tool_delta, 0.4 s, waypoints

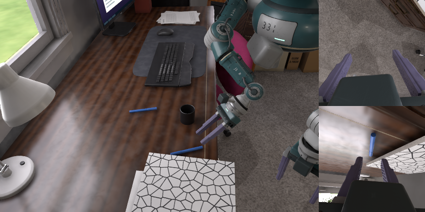R 102 649 599, -72 67 -17, 23 0 -97, 36. L 316 608 366, 0 100 0, -62 0 78, 80. Camera 1486, -5 64 77, 100 7 0

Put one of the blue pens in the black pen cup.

R524499551499500501492 L500500500
